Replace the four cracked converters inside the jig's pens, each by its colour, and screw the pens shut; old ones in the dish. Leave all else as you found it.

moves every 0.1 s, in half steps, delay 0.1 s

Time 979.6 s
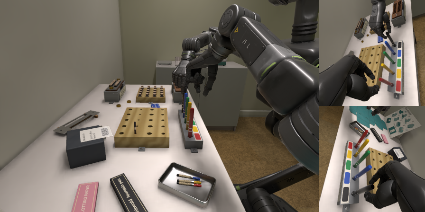C522 R529564450500600500453500412008t515530624i515564625m507543571r490540564l478540557e584505535 L534544390500600500557500418006t515468625i515439625m507456575r491459566l479461560e554527298

R502498499500580500500m500500502e481510493
R499496498500584500500e462512485
R497496499500590500500m500501502l500499501
R499498498500598500500
R502498499501604502500
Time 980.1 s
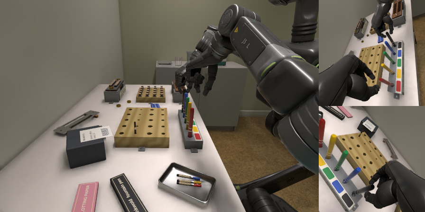C522 R529564450501600500404501471009t515530624i515564625m506543573r490540566l478540559e578504532 L534544390500600500557500418006t515468625i515439625m507456575r491459566l479461560e554527298

R502498499501612502500e415446403
R502498499500616500500
R502498499502620499500e424462390
R502498499501618497500e444462394
R502498499501618497500e467446396
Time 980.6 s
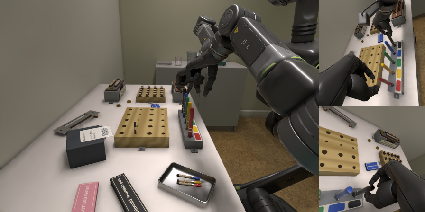C522 R529564450499600499416500555009t515530624i515564625m506544574r490540566l478539560e559493509 L534544390500600500557500418006t515468625i515439625m507456575r491459566l479461560e554527298

R503498501502598499500t500504500i500496500e484452419
R503496501502552499500
R503498501500512500500t500504500i500495500
Rt500504500i501495500
R503498501500476500500t500499500i500499500
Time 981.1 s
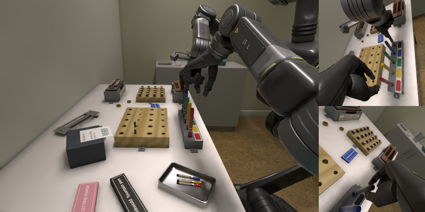C522 R529564450500600500476500597004t515533624i515561625m506544575r490540566l478539560e554485494 L534544390500600500557500418006t515468625i515439625m507456575r491459566l479461560e554527298

R503498501500438500500t501504499i501496499m500500499l501500499
R503500501500408500500t501508497i501492497m500500497r500500497l501500497e531500556
R503498501500396500500
R503498501500394500500t500509497i501491497m500500497l501500497
R503498501500392500500m500500497r500500497l501500497e561534602
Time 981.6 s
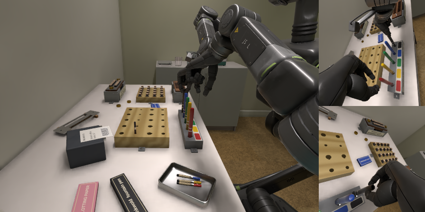C522 R529564450500600500428500570002t515534624i516559625m507544572r491540563l479539558e560485504 L534544390500600500557500418006t515468625i515439625m507456575r491459566l479461560e554527298

R503498501500394500500t500508498m500500497
R503498501500394500500t501508498m500500497r499500497l500500498e577552599
R503498501498398501500m500500497r499500497l500500498
R503498501498406501500
R500498500500410500500m500500497r500501498l500501498e550538545
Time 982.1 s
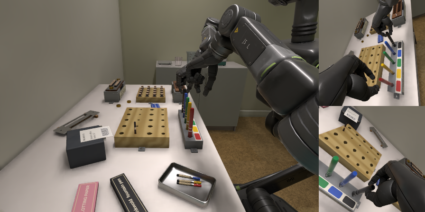C522 R529564450500600501401500483002t515534624i516559625m507544568r490540559l479539554e577497528 L534544390500600500557500418006t515468625i515439625m507456575r491459566l479461560e554528298

R500498500499416498500
R500496500499420498500m500500497r500501499
R500498500497434499500e504536514
R500496500498462501500m500501498r500501499l500501499
R502498499498486501500
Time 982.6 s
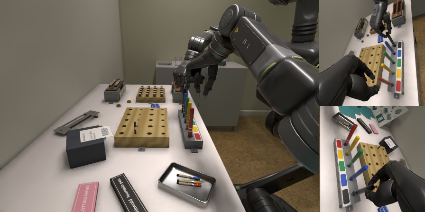C522 R529564450500600500437500423002t515534624i516559625m507544564r490541557l479540552e584505535 L534544390500600500557500418006t515468625i515439625m507456575r491459566l479461560e554527298

hold
Ri501492498r500501499l500501499
Rt500509497i501491497
R502496499t501510497i502490497r499501499
R502492499t501511497
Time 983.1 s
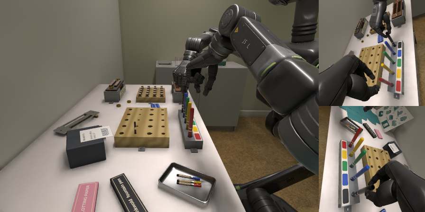C522 R529564450500600499442499419003t515534624i516559625m507545563r490542556l478542551e584507536 L534544390500600500557500418006t515468625i515439625m507456575r491459566l479461560e554527298

R502490499
R502498499r500501500
hold
hold
hold
hold
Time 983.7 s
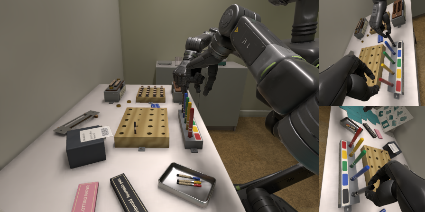C522 R529564450500600499442499419002t515535624i516559626m507545563r490543556l478542551e584507536 L534544390500600500557500417006t515468625i515439625m507456575r491459566l479461560e554527298

hold
Rt501510497
R502498499502502499500t500505499i500495499
R502498499502504499500t500499500i500501500
R502498499500504500500
R502498499500510500500t500498500i500502500
R502498499500534500500t500498500i500502500
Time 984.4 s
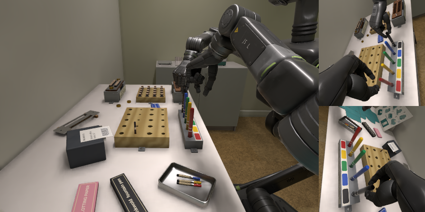C522 R529564450500600500440500420005t515533624i516560626m507545563r490543556l478542551e584507536 L534544390500600500557500418006t515468625i515439625m507456575r491459566l479461560e554527298

R502498499500562500500t500497500i499503500e493494494
R504498498500578500500t500498500m500500502r500499502l500499501e476502487
R502498499500588500500m500498504r500498504l500498504
R500496500501594502500m500499507r500497505l501497504
R501498497501600502500m499500505r500499506l501499505e428450435
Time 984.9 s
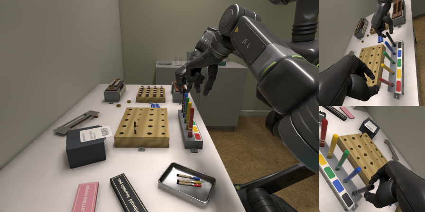C522 R529564450501600500408501461009t515530624i515563626m507545565r490542558l478541552e580505533 L534544390500600500557500418006t515468625i515439625m507456575r491459566l479461560e554527298

R501498497500606500500m499500503
R501498497500610500500m500500502r500500504l500500502e418446404
R502498499500602500500t500503500i500496500m500499505r500500503l500500503
R503498501502564499500t500505500i500493500m500500504
R503498501t500505500i501493500l501500502
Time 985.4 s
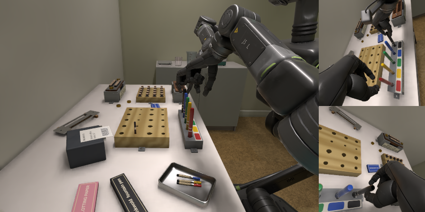C522 R529564450499600499415500553006t515531624i515562626m506543573r490541565l478539558e562494514 L534544390500600500557500418006t515468625i515439625m507456575r491459566l479461560e554527298

R503498501502502499500t500505500i501493500
R503498501500488500500t500504499i501495498
R503498501500454500500t501508497i502491496m500500497r500500498l500500498
R503500501500416500500t501509497i502490496r500500497e558528577
R504498503500396500500t501511497i501489497m500500497l501500497
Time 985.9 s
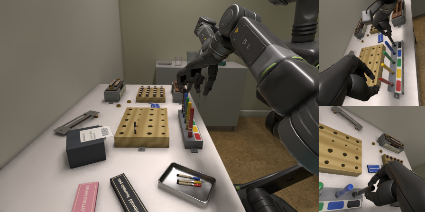C522 R529564450500600500408500539002t515534624i516558626m506544573r490541565l479539558e562495514 L534544390500600500557500418006t515468625i515439625m507456575r491459566l479461560e554527298

R504496503500392500500i501490497m500500497r500500497
R503498501500398500500m500500497r500500497l501501498e577552575
R502498499498404501500t501510497m500500497l500500498
R501498497498410501500m500500497r500500497l500500498e547530533
R500498500498412501500
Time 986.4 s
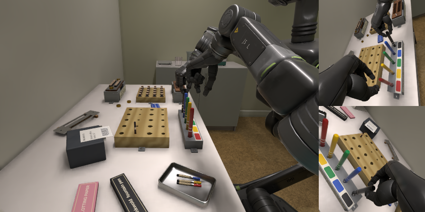C522 R529564450500600501412501453002t515534625i516557626m506544568r490541561l479540555e580506533 L534544390500600500557500418006t515468625i515439625m507456575r491459566l479461560e554528298

R500496500498420501500m500500497r500501497l500501498
R500496500498448501500
Rm500500497r500501498l500501498
hold
R504498498m500501498r500501498l500501499
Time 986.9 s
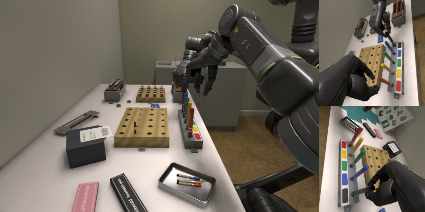C522 R529563450500600500442500419002t515534625i516557626m506544564r490541557l478541552e583510536 L534544390500600500557500418006t515468625i515439625m507456575r491459566l479461560e554528298

hold
R502498499t502512496i502489496r499501499l500501499
R502494499i502488496
R502492499
R502490499i501488496r500501500
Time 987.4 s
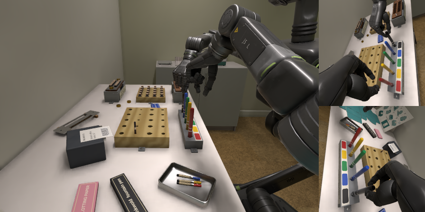C522 R529563450500600500441500419002t515534624i517557626m506545563r490542556l478542551e584510536 L534544390500600500557500418006t515468625i515439625m507456575r491459566l479461560e554527298

R502492499
hold
hold
hold
R502488499
R502476499
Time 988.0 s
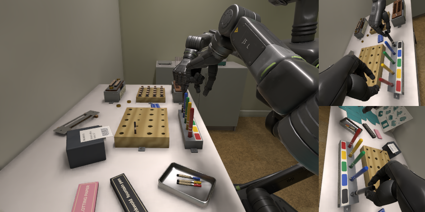C522 R529562450500600500441500419002t515534624i516558626m506545563r490543556l478542551e584510536 L534544390500600500557500418006t515468625i515439625m507456575r491459566l479461560e554527298

R502458499
R502444499e505478497 L503498501
R502432499e506470495 L501500513500498500500
R503428501 L500502529501496502500
R502434514 L498504556503494501500
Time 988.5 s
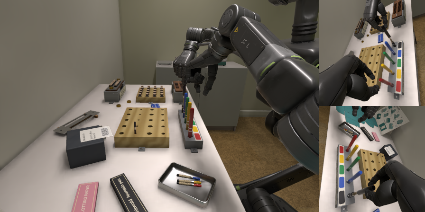C522 R529551450499600500441500419002t515535624i516558626m506545563r490543556l478542551e585505536 L534544391500600500557500418006t515468625i515439625m507456575r491459566l479461560e554527299

R503446534 L495504580504492503500
R502466561 L494506596504490503500
R503482582 L495508604504488505500
R503494596 L494506606504488505500
R503496600 L494506606504488505500
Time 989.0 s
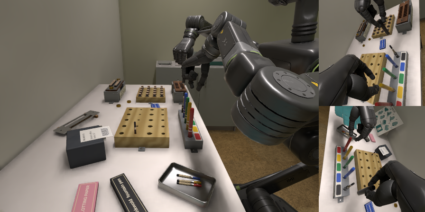C522 R529540461500600500441500419002t515535624i516558626m506545563r490543556l478542551e592508539 L532546411498600502563503422006t515468625i515439625m507456575r491459566l479461560e542526317

R503498602 L494508605504488505500
R504498599 L495508602504488505500e478488599
R505498595 L495510597504490505500e485488595
R503496587 L497512592504490505500
R501498564 L497526570504492503500
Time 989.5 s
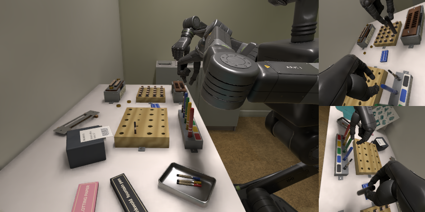C522 R530540488500600499441499419002t515535624i516558626m506545563r490543556l478542551e605518544 L530549439495600505570507429006t515468625i515439625m507456575r491459566l479461560e534523343

R501496539 L498536547504494503500
R501496517 L499546521
L501550506
R503498496 L502540499
L503526496
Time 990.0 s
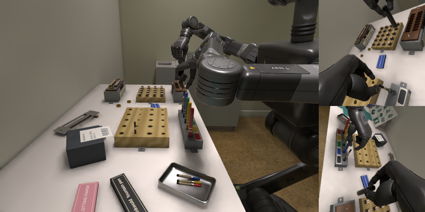C522 R530540498500600500441500419002t515535624i516558626m506545563r490543556l478542551e608520545 L529559450493600506573509433006t515468625i515439625m507456575r491459566l479461560e534528354

L503510496
hold
L502498499
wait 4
R502496495 L502496495
hold
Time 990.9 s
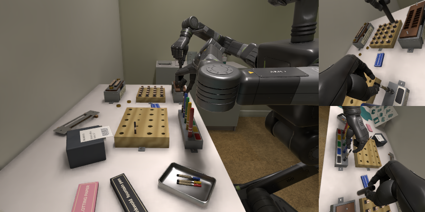C522 R530540498500600500441500419002t515535624i516558626m506545563r490543556l478542551e608520545 L529563450493600506573510433006t515468625i515439625m507456575r491459566l479461560e534530353

hold
hold
L502502499
L502508499
L501518497
L503526496
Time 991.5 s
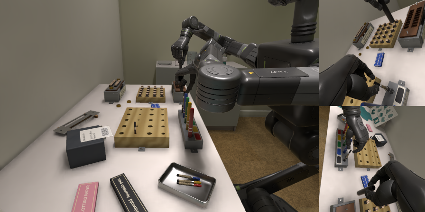C522 R530540497500600500441500419002t515535624i516558626m506545563r490543556l478542551e608520545 L529563450493600506573510433006t515468625i515439625m507456575r491459566l479461560e534531353

L503530496e501514497
L501528497e501512497
L501520497e502510499
L501514497e500508500
hold
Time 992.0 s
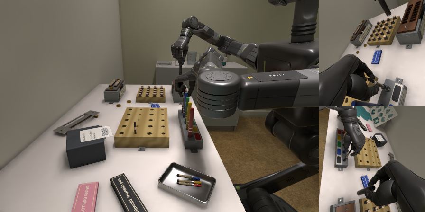C522 R530540497500600500441500419002t515535624i516558626m506545563r490543556l478542551e608520545 L529570450493600506573510433006t515468625i515439625m507456575r491459566l479461560e534534352

hold
hold
Lt500497500i500501501
Lt500494500i500503501
Li500504500
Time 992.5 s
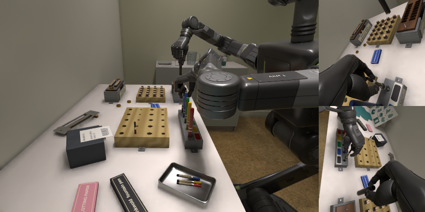C522 R530540497500600500441500419002t515535624i516558626m506545563r490543556l478542551e608520545 L529571450493600506573510433005t515468625i515439625m507456575r491459566l479461560e534535352

Lt500495500i501507500
Li501507500
Lt500500499i501506500
Lt500495498i501505498
Lt501488496i502510496m500500497r499500498l500500498
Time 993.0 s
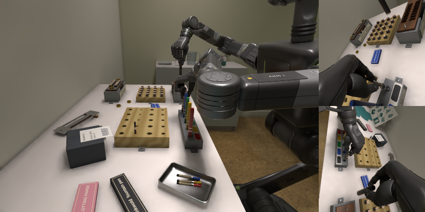C522 R530540497500600500441500419002t515535624i516558626m506545563r490543556l478542551e608520545 L529571450493600506573510433000t515464625i516445627m506456574r491459566l479461560e534535352

Lt502482494i503514493r499500497l500500497
Li503515494m500500497
Li502515494m500500497r500500497l501500497
L502498499500502500500m500500497r500500497
L502496499500506500500m500500497l501499498
L502496499500514500500m500500497r500500497l500500498
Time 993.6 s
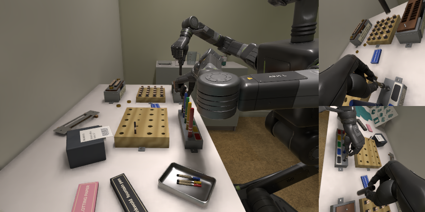C522 R530540497500600500441500419002t515535624i516558626m506545563r490543556l478542551e608520545 L529571450493600506573509432000t515461624i517445626m507456570r490460562l479461556e534535352

L501494497502522499500
L501492497502524499500m500500497r500499497l500500498
L501488497501522502500
L502488499501512502500m500500497r500499498l500499498
hold
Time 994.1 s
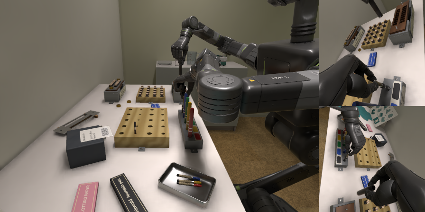C522 R530540497500600500441500419002t515535624i516558626m506545563r490543556l478542551e608520545 L529571450494600507561509421000t516462624i517445626m507456565r490459558l479460553e534535348

Lt502487496i502514495m500499498r500499499l500499499
Lt502490497i501511496r500499499l500499499
Ll500499499
Lt502489496i501512495r500499499
hold
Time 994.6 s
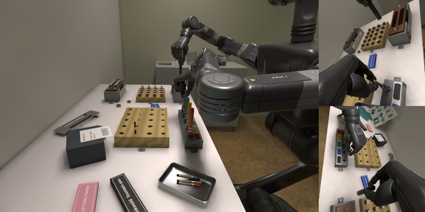C522 R530540497500600500441500419002t515535624i516558626m506545563r490543556l478542551e608520545 L529570450494600508559510420000t515461624i517445626m507455563r490458556l478459551e534535348

L504500498500502500500
Lt502488496
hold
L501498497t502487496i502513495
hold
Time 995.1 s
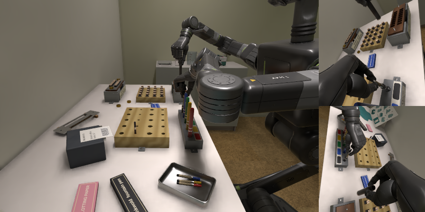C522 R530540497500600500441500419002t515535624i516558626m506545563r490543556l478542551e608520545 L529570450494600508559510420000t515462624i516445626m507455563r490457556l478459551e534535348

hold
L504486498t502488496i502512496
L503470496t502489496i502511496
L502444495
L500424487t502490497i502511496
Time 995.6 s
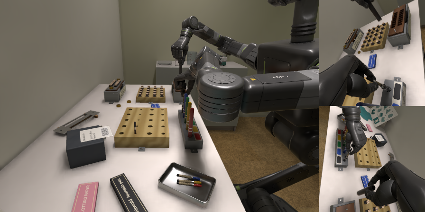C522 R530540497500600500441500419002t515535624i516558626m506545563r490543556l478542551e608520545 L529568450494600508559510420000t515461624i516445626m507455563r490457556l478459551e534534348

L497412475e500446487
L496416458
L493440433t501490497i501510497
L491468409
L489486395t501491497
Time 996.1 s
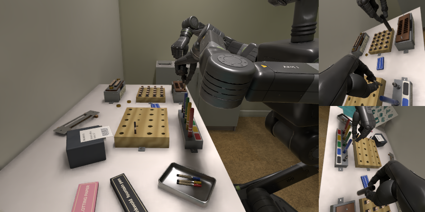C522 R530540497500600500441500419002t515535624i516558626m506545563r490543556l478542551e608520545 L528549441494599508559510420000t516462624i516445626m507455563r490457556l478459551e535523341

L488494389
L489498386t502491497e539510394
L489500386
L487498387
L487498387
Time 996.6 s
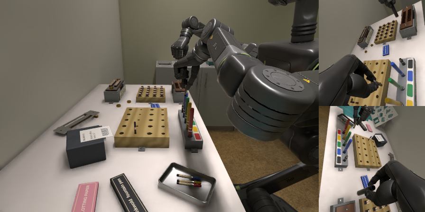C522 R530540497500600500441500419002t515535624i516558626m506545563r490543556l478542551e608520545 L525548413494599508559510420000t516462624i516445626m507455563r490457556l478459551e543526314

L487500387
L489508391501498502500
L490524394503498505500
L491540400502498510500e593520421
L493556404504498514500
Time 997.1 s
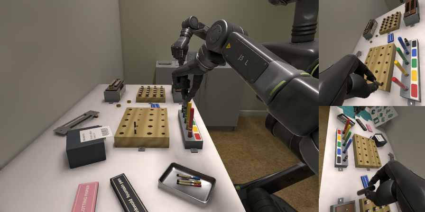C522 R530540497500600500441500419002t515535624i516558626m506545563r490543556l478542551e608520545 L521550386492599509559512420000t516462624i516445626m507455563r490457556l478459551e562532291

L493566409508496516500
L493572410508496518500
L494570412508498518500
L493566415508498518500
L494560421508496516500
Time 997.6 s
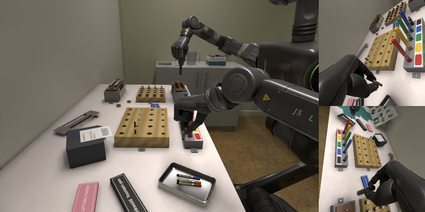C522 R530540497500600500441500419002t515535624i516558626m506545563r490543556l478542551e608520545 L518567362478596515558525423000t516462624i516445626m507455563r490457556l478459551e590535275

L494548441506496513500
L497530461503498507500
L498514481
hold
hold
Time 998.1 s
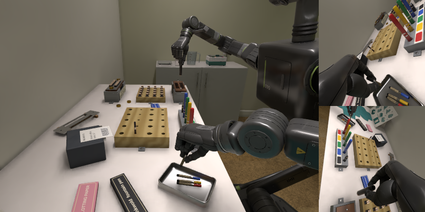C522 R530540497500600500441500419002t515535624i516558626m506545563r490543556l478542551e608520545 L517578349469593518557534425000t516462624i516445626m507455563r490457556l478459551e604532271

hold
Lt501491497
L500498500501500502500
L499496503
hold
hold
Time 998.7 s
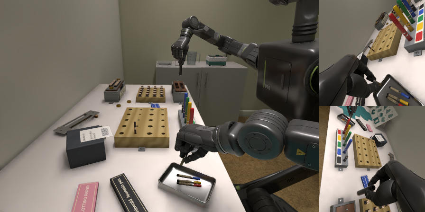C522 R530540497500600500441500419002t515535624i516558626m506545563r490543556l478542551e608520545 L517578349468593518557534426000t516462624i516445626m507455563r490457556l478459551e604532271

hold
L501504502t501489496i502512495
L501512502
L502522499t501488496i502512495
L501528497
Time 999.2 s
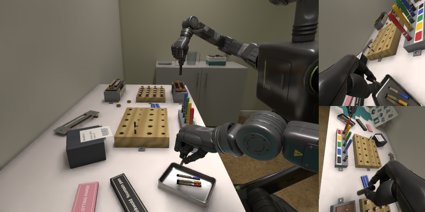C522 R530540497500600500441500419002t515535624i516558626m506545563r490543556l478542551e608520545 L517579349468593518557534426000t515462624i516445625m507455563r490457556l478459551e603532272

L500532500
L500532500
L500524500
L502516499t501491497i501509497
Lt500497499i500503499
